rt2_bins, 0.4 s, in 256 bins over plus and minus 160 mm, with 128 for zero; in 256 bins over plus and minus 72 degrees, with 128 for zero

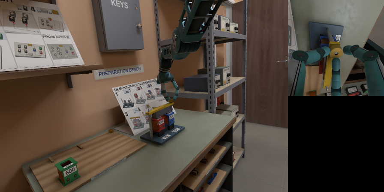R 482 -376 999, -25 12 -96, -88 40 27, 24, tips 0 -23 152, 22 13 154, -10 6 148. Base. Camera 29 383 1203, 63 -75 -20, -78 -62 -11

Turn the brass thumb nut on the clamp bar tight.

0 128 129 128 128 128 216 183 128 120 129 132 130 128 114 136 132 128 128 128
